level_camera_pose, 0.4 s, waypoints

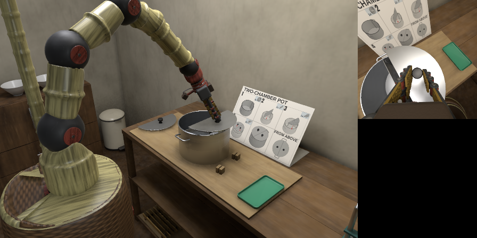R 155 609 1191, 45 89 6, 14 -1 -99, 30. Base. Camera 860, -1 46 89, 100 3 0
R539652548545589506514499401030 B500500500

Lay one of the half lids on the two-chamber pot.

R533657556545589507515500401000
